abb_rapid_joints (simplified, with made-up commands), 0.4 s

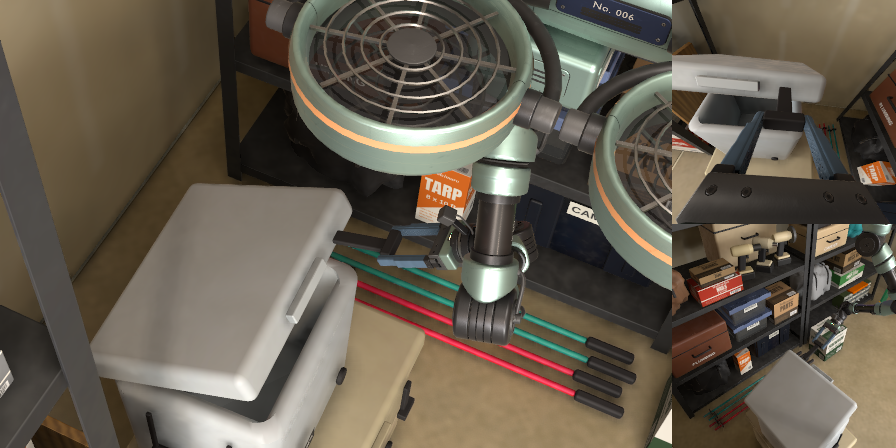R joints 71 -47 13 108 -108 74 -114, 211 -52 1021, 85 5 -53, 6 -100 0, 57. Torso joints 923. Camera -135 1006 2627, 23 -53 -81, -90 -44 3
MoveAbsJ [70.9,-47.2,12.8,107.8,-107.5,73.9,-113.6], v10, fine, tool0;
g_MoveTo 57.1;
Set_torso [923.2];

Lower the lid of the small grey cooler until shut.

MoveAbsJ [68.6,-37.3,18.1,84.6,-107.5,71.7,-126.6], v300, fine, tool0;
g_MoveTo 46.8;
